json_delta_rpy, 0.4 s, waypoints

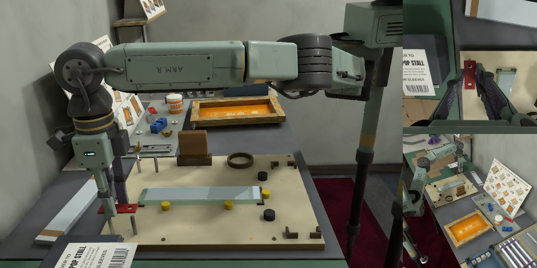R 751 390 93, 0 0 -100, 0 -100 0, 23. Base. Camera 529 888 454, 9 -90 -42, -100 -7 -7

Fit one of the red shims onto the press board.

{"arm": {"position": {"x": -1.2, "y": 0.2, "z": -9.9}, "rotation": {"roll": 0.0, "pitch": 0.0, "yaw": 0.5}, "grip": 0.12}}
